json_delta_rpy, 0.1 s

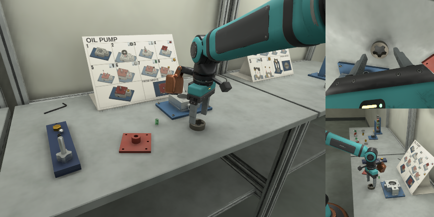R 424 -246 47, 0 0 -100, -8 100 0, 76. Camera 120 297 375, 59 -67 -45, -74 -67 3

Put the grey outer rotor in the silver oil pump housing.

{"arm": {"position": {"x": 0.3, "y": 0.2, "z": -4.7}}}
